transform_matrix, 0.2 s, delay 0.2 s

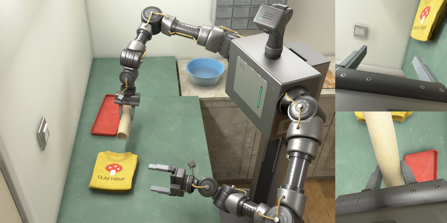R 565 -308 132, 18 15 -97, 90 -42 10, 42. L 586 116 166, 81 -58 -4, -3 2 -100, 110. Base. Camera 877 1001 1233, -29 -72 -63, -93 37 0
right matrix: 0.398 0.900 0.178 0.565 0.894 -0.424 0.146 -0.308 0.207 0.101 -0.973 0.132; gripper: 0.042
left matrix: -0.583 -0.029 0.812 0.586 -0.813 0.022 -0.582 0.116 -0.001 -0.999 -0.036 0.166; gripper: 0.110
base: 0.000 0.000 0.000

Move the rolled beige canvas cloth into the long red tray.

right matrix: 0.429 0.884 0.189 0.585 0.879 -0.456 0.137 -0.424 0.207 0.108 -0.972 0.129; gripper: 0.020
left matrix: -0.582 -0.029 0.812 0.586 -0.813 0.022 -0.582 0.116 -0.001 -0.999 -0.036 0.166
